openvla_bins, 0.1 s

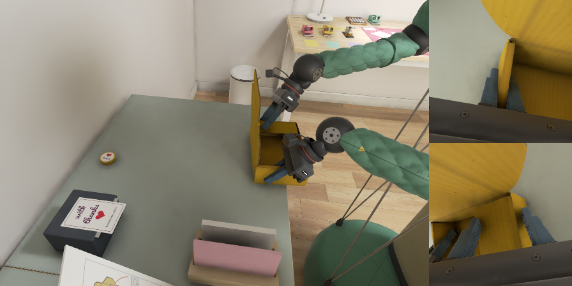R 161 -65 855, -59 77 25, 3 -29 96, 62. L 152 95 739, -66 55 51, 5 -64 76, 9. Base. Camera 1328, 2 -76 -65

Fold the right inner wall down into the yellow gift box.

127 130 129 135 128 128 137 128 128 128 128 128 128 0 128 128 128
